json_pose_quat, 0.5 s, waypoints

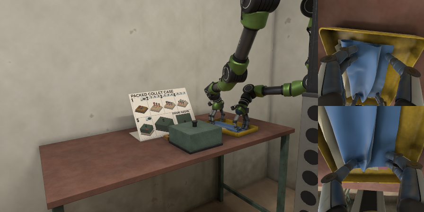R 377 -42 27, 0 7 -100, 5 -100 -7, 65, tips 0 -42 145, 12 41 147, -12 41 147. L 571 -35 27, 0 9 -100, 2 -100 -9, 63, tips 0 42 146, 12 -38 147, -12 -38 147. Base. Camera -560 1106 474, 84 -50 -20, -52 -85 -4
{"right": {"position": [0.377, -0.042, 0.027], "rotation": [0.037, -0.999, -0.026, -0.003], "gripper": 0.065, "thumb": [0.000, -0.042, 0.145], "index": [0.012, 0.041, 0.147], "middle": [-0.012, 0.041, 0.147]}, "left": {"position": [0.571, -0.035, 0.027], "rotation": [0.044, -0.999, -0.008, -0.002], "gripper": 0.063, "thumb": [0.000, 0.042, 0.146], "index": [0.012, -0.038, 0.147], "middle": [-0.012, -0.038, 0.147]}, "base": [0.000, 0.000, 0.000]}

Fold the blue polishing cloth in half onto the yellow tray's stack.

{"right": {"position": [0.376, -0.035, 0.027], "rotation": [0.032, -0.999, -0.026, -0.004], "gripper": 0.078, "thumb": [0.000, -0.048, 0.145], "index": [0.012, 0.048, 0.147], "middle": [-0.012, 0.047, 0.147]}, "left": {"position": [0.571, -0.029, 0.027], "rotation": [0.038, -0.999, -0.008, -0.001], "gripper": 0.075, "thumb": [0.000, 0.047, 0.146], "index": [0.012, -0.045, 0.147], "middle": [-0.012, -0.045, 0.147]}}
